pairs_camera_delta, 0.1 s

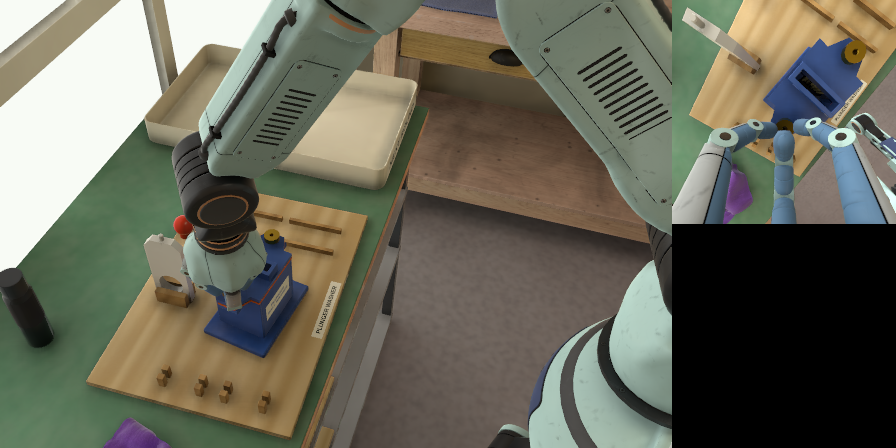R -137 87 860, -8 52 85, 97 25 -6, 21, tips 0 -17 144, 18 10 147, 15 -9 114. Base. Camera 814, 1 -69 -72

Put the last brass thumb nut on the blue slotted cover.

position x=+0 y=+1 z=+1 rotation rx=+0.1 ry=-0.1 rz=+0.1 grip=-15 thumb thumb_x=+0 thumb_y=+3 thumb_z=-1 index index_x=-4 index_y=-4 index_z=-2 middle middle_x=+0 middle_y=+0 middle_z=+0
